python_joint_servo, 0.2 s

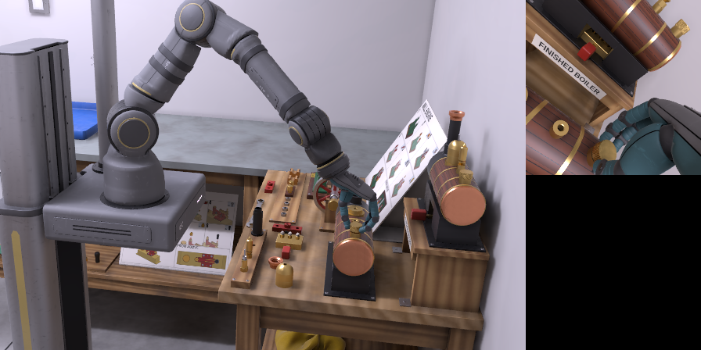R joints -23 28 -41 109 56 20 -47, 542 -85 148, -1 0 -100, 98 -17 -1, 16, tips 12 24 104, 21 53 106, 5 53 105. Torso joints 584. Base. Camera 505 -1173 636, -13 93 -34, 99 15 4
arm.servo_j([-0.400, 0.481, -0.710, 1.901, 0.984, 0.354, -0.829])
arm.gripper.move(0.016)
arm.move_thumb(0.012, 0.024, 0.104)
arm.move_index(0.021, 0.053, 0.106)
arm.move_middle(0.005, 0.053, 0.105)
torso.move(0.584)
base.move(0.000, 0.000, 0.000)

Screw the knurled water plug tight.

arm.servo_j([-0.861, 0.811, -1.196, 1.858, 0.822, 0.470, 0.052])
arm.gripper.move(0.001)
arm.move_thumb(0.014, 0.039, 0.100)
arm.move_index(0.019, 0.047, 0.104)
arm.move_middle(0.005, 0.047, 0.103)
